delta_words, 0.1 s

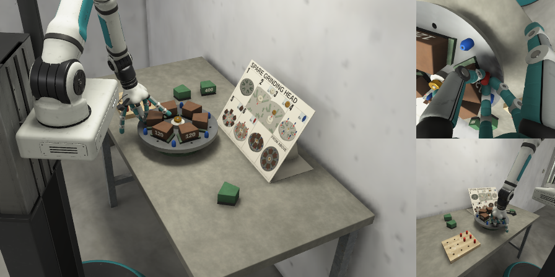R -224 983 1492, 29 96 -2, -24 9 97, 12, tips 0 -15 146, 94 -31 142, 9 11 147, -7 11 147, -94 -31 144. Base. Camera 1082, 1 58 81, 100 -2 0

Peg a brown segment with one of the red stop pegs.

R left 1 down 1 near 1 tipaway 0 open 1t500499500i500500500m500501500r500500500l496499497 B500500500
